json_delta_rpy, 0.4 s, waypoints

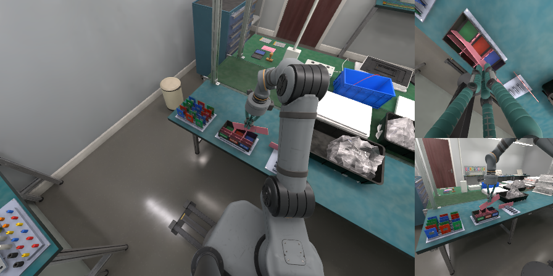R 541 306 913, 0 3 -100, 100 0 0, 7. Base. Camera -2 208 1584, 45 30 -84, 56 -83 0

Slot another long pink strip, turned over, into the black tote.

{"arm": {"position": {"x": -0.1, "y": 41.0, "z": -34.4}, "rotation": {"roll": 17.9, "pitch": 0.0, "yaw": -0.4}, "grip": 0.00}}
